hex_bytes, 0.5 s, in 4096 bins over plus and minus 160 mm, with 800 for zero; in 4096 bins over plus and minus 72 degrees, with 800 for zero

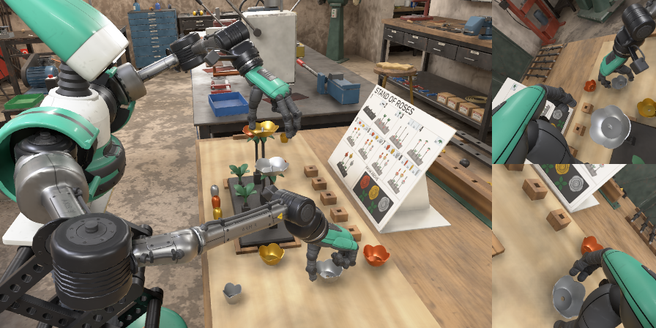R 151 558 634, 1 100 0, 87 -1 49, 65, tips 15 7 124, 24 87 125, 6 87 125, -10 40 66, -21 39 60. L 45 317 832, 2 100 0, -83 2 56, 87, tips 15 4 124, 24 -98 125, 6 -98 125, -10 -42 63, -22 -40 57. Base. Camera 598, -2 44 90, 100 4 0

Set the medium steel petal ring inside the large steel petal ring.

80780580480080080052A8008008008008008008008008008008008007FE8007F133CA8D7C87FD80272E1798008008008008008008008008007F780C82280A80E817800800800
